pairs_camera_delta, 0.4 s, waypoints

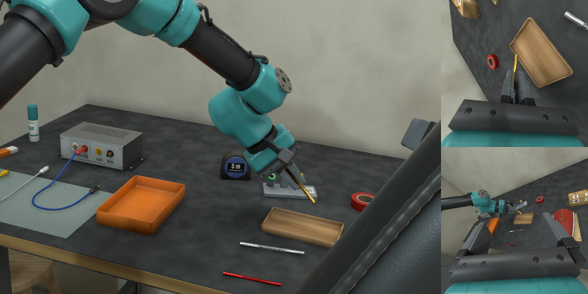R 291 3 687, -12 -21 97, 90 39 19, 94. L 146 62 1055, 63 71 33, -77 63 12, 7. Camera 1343, 7 -93 -37

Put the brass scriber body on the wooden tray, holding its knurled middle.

R: position x=+0 y=+0 z=+0 | L: position x=+13 y=+15 z=-10 rotation rx=-21.1 ry=-19.6 rz=-8.5 grip=-7
